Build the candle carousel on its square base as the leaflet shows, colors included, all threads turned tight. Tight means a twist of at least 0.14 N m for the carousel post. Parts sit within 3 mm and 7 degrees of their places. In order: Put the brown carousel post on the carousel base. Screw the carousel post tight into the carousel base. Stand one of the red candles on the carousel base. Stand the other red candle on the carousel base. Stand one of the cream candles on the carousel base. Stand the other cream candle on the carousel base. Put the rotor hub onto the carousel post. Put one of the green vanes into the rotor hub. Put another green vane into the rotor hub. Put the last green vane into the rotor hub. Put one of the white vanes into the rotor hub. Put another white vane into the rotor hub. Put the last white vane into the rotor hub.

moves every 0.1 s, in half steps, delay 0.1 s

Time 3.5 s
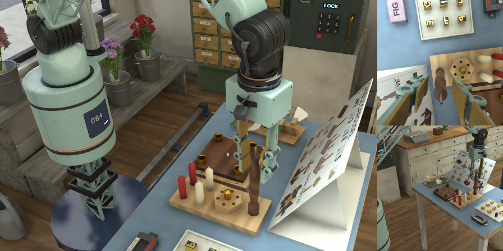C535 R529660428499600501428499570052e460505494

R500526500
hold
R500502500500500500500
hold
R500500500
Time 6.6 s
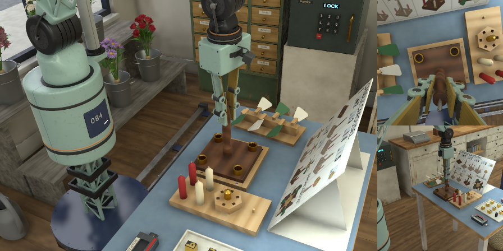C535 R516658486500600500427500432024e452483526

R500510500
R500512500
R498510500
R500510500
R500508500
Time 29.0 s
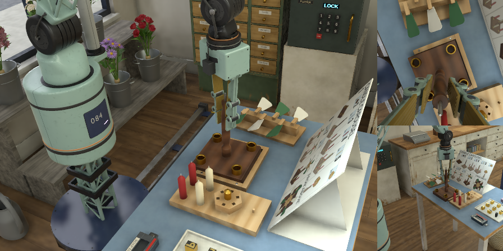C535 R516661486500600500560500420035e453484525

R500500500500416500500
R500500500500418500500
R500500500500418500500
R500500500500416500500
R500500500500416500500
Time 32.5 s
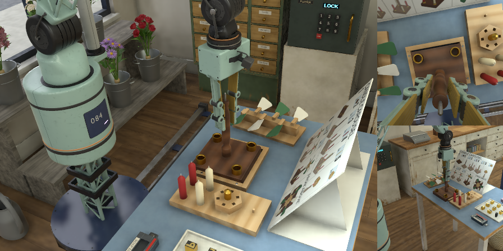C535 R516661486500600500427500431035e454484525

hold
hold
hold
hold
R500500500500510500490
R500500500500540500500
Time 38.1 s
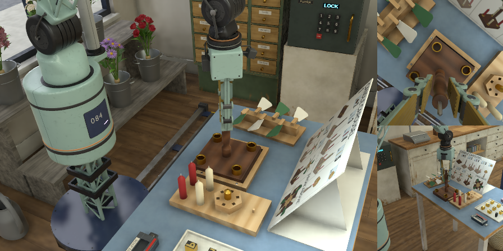C535 R516662486500600500511500401035e454484525

R500500500500416500500
R500500500500416500500
R500500500500416500500
R500500500500416500500
R500500500500416500500
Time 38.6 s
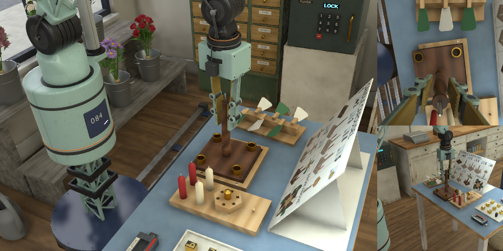C535 R516662486500600500577500436035e454484525

R500500500500416500500
R500500500500416500500
R500500500500418500500
R500500500500418500500
R500500500500416500500
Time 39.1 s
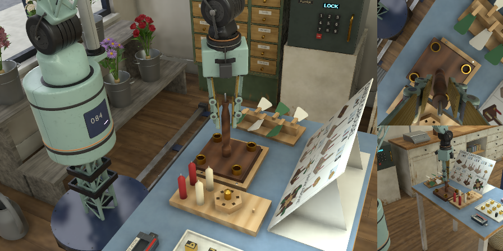C535 R516662486500600500600500506035e454484525

R500500500500416500500
R500500500500416500500
R500500500500416500500
R500500500500416500500
R500500500500418500500
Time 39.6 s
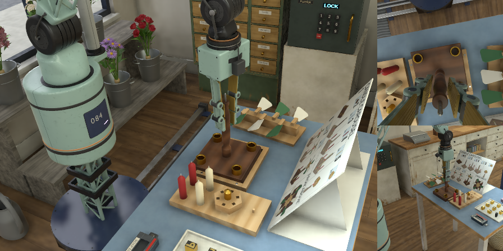C535 R516662486500600500568500573035e454484525

R500500500500418500500
R500500500500416500500
R500500500500416500500
R500500500498416500500
R500500500498416500500
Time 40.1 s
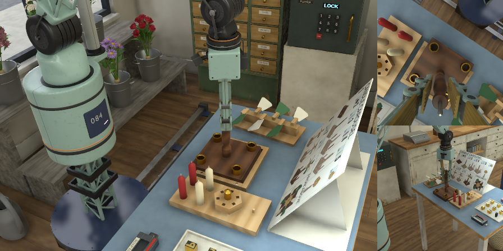C535 R516662486500600500499500600035e454484525

R500500500500416500500
R500500500500416500500
R500500500500418500500
R500498500500418500500
R500500500500416500500
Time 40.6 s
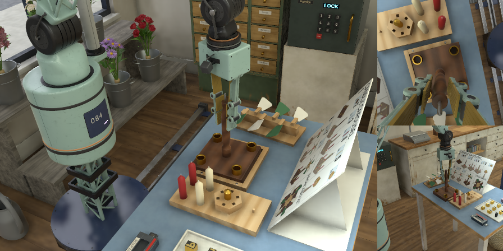C535 R516662486500600500431500572035e454484525

R500500500500416500500
R500500500500416500500
R500500500500416500500
R500500500500416500500
R500500500500418500500
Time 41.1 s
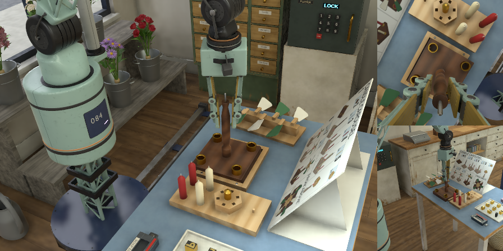C535 R516661486500600500400500504035e454484525

R500500500500418500500
R500500500500416500500
R500500500500416500500
R500500500500440500500
R500500500500474500500
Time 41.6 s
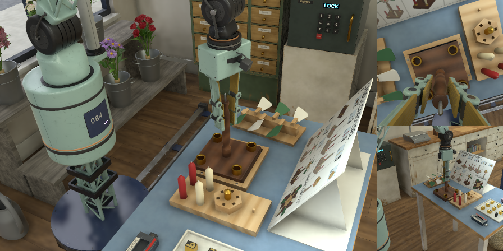C535 R516661486500600500424500435035e454484525

hold
R500500500500502500482
hold
hold
hold
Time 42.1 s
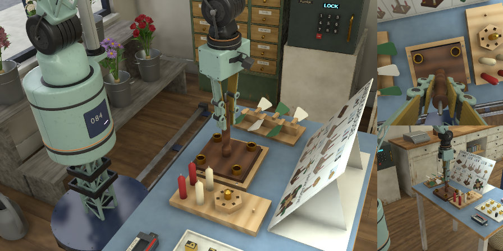C535 R516661486500600500427500432025e454484525

hold
R500500500500524500500
R500500500500556500500
R500500500500578500490
R500500500500584500500
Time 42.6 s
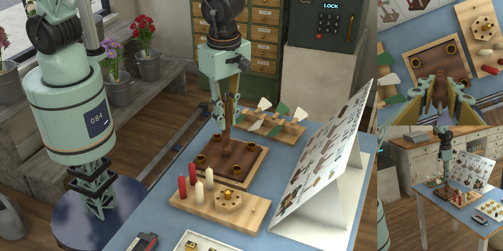C535 R516661486500600500412500453024e454484525

R500500500500584500500
R500500500500584500500
R500500500500584500500
R500500500500584500500
R500500500500582500500
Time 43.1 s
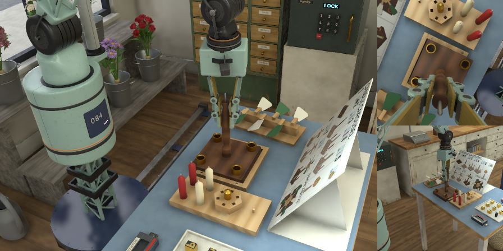C535 R516662486500600500404500527024e454484525

R500500500500584500500
R500500500500584500500
R500500500500584500500
R500500500500584500500
R500500500500584500500
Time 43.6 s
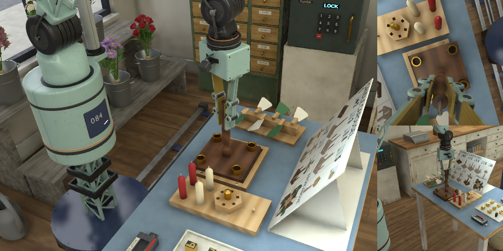C535 R516662486500600500448500585024e454484525

R500500500500582500500
R500500500500584500500
R500500500500584500500
R500500500500584500500
R500500500500584500500
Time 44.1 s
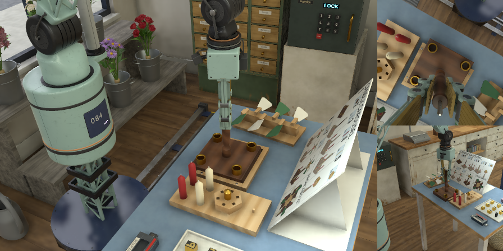C535 R516662486500600500521500598024e454484525

R500500500500584500500
R500500500500584500500
R500500500500584500500
R500500500500584500500
R500500500500582500500
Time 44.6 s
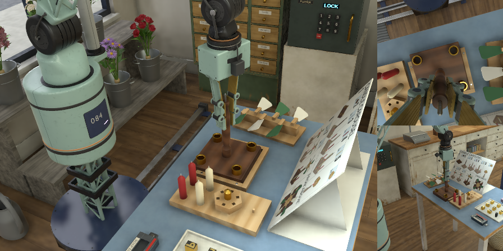C535 R516662486500600500583500556024e454484525

R500500500500584500500
R500500500500584500500
R500500500500584500500
R500500500500584500500
R500500500500584500500
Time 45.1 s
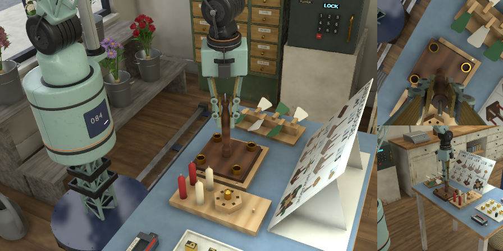C535 R516662486500600500599500484024e454484525

R500500500500584500500
R500500500500584500500
R500500500500582500500
R500500500500582500500
R500500500500584500500
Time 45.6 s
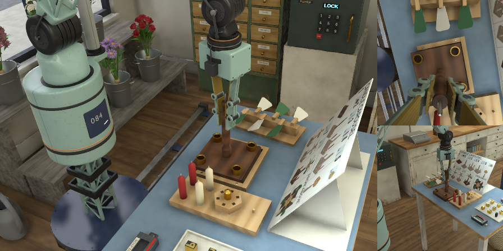C535 R516662486500600500561500421024e454485525

R500500500500584500500
R500500500500584500500
R500500500500584500500
R500500500500584500500
R500500500500560500500
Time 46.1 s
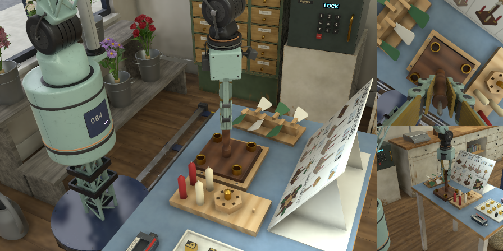C535 R516662486500600500490500401024e454485525

hold
hold
R500500500500500500500
hold
R500500500500500500511
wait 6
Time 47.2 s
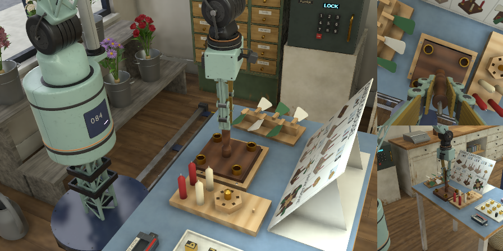C535 R516662486500600500471500404025e454485525

hold
hold
R500500500500478500500
R500500500500446500500
R500500500500426500500
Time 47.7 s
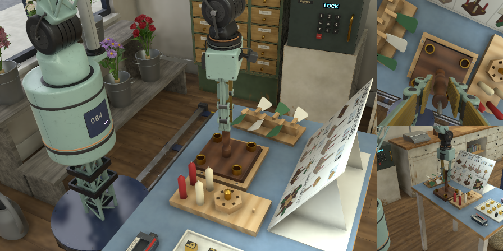C535 R516662486500600500481500402035e454485525

R500500500500420500500
R500500500500422500500
R500500500500422500500
R500500500500422500500
R500500500500420500500
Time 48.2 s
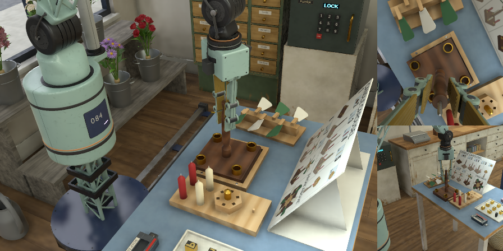C535 R516662486500600500550500413035e454485525

R500500500500420500500
R500500500500422500500
R500500500500422500500
R500500500500422500500
R500500500500420500500
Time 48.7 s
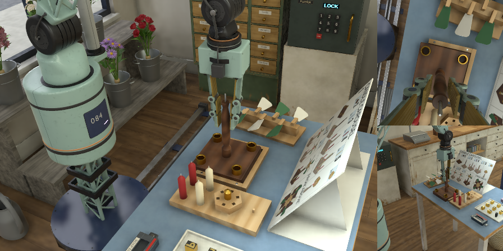C535 R516662486500600500594500467035e454484525

R500500500500422500500
R500500500500422500500
R500500500500422500500
R500500500500420500500
R500500500500420500500
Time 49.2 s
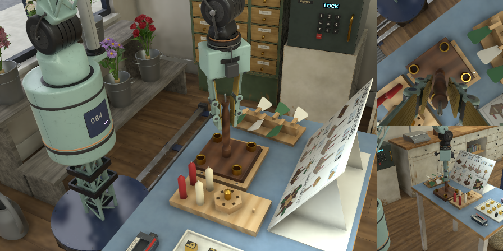C535 R516662486500600500593500537035e454484525

R500500500500422500500
R500500500500422500500
R500500500500422500500
R500500500500422502500
R500500500500444502500
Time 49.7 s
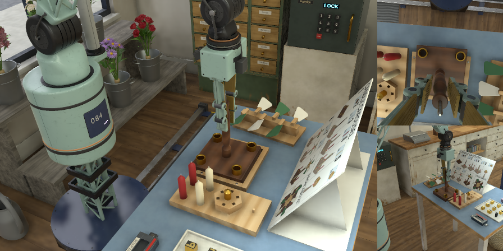C535 R516662486500600500546500589035e454484525

R500500500500474500500
hold
R500500500500502500482
R500500500500502500500
R500500500
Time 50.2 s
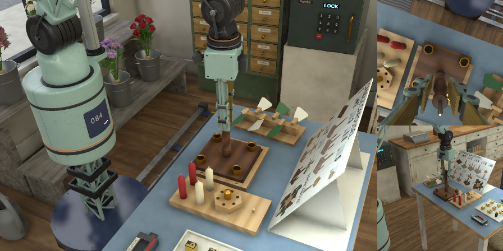C535 R516662486500600500529500596035e454484525

hold
hold
hold
hold
R500500500500524500490
R500500500500556500500
